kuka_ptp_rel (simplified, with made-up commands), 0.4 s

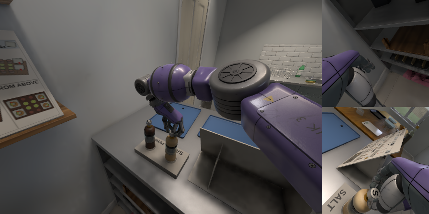R joints 119 3 -118 55 110 -114 168, 510 -95 1101, 0 0 -100, -55 -84 0, 22, tips 15 28 124, 24 65 126, 6 66 125, -10 42 56. L joints -7 5 -7 91 -22 -37 40, 304 200 654, 0 -1 -100, -96 -30 0, 96, tips 15 12 123, 21 -106 124, 4 -106 125, -13 -107 122. Torso joints 507. Base. Head -6 29. Camera 130 -9 1430, 87 -9 -48, -10 -100 0

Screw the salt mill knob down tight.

R: PTP_REL {A1 5.83, A2 7.10, A3 -0.81, A4 25.15, A5 -16.03, A6 12.34, A7 -22.50}
R: GRIP(29.2)
R: SET_thumb({thumb_x 0.0, thumb_y -1.9, thumb_z -0.1})
R: SET_index({index_x 0.0, index_y 3.9, index_z 0.0})
R: SET_middle({middle_x 0.0, middle_y 3.6, middle_z 0.0})
R: SET_ring({ring_x 0.0, ring_y -1.0, ring_z 5.1})
L: PTP_REL {A1 0.02, A2 -0.10, A3 0.01, A4 -0.63, A5 -0.15, A6 0.25, A7 0.10}
SET_torso({t1 1.6})
